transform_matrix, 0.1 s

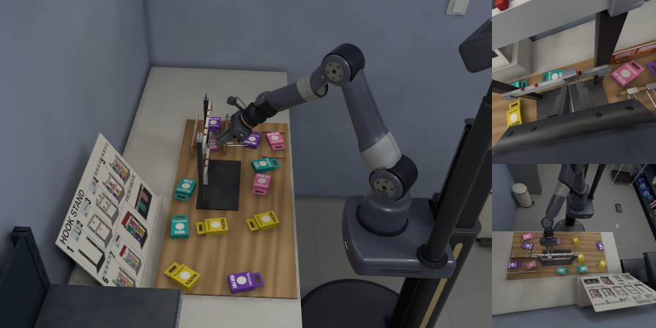R 589 -270 166, 70 0 -71, 0 -100 0, 18. Base. Camera 498 1147 1277, 0 -76 -65, -100 -2 3
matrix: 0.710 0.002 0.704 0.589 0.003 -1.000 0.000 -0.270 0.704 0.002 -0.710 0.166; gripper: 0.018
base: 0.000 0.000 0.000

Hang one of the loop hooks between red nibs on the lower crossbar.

matrix: 0.697 -0.007 0.717 0.592 -0.003 -1.000 -0.006 -0.272 0.717 0.001 -0.697 0.165; gripper: 0.000
